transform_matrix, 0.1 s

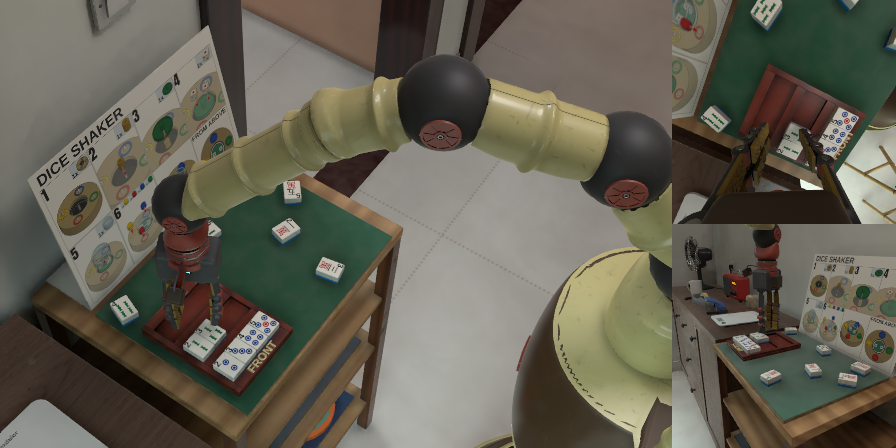R 700 210 75, 0 1 -100, -94 -34 0, 48. Camera 197 887 1396, 23 -56 -79, -90 -42 4
matrix: 0.341 -0.940 0.002 0.700 -0.940 -0.341 0.006 0.210 -0.005 -0.004 -1.000 0.075; gripper: 0.048

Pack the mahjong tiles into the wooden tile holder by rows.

matrix: 0.649 -0.761 0.005 0.721 -0.761 -0.649 0.001 0.214 0.003 -0.004 -1.000 0.075
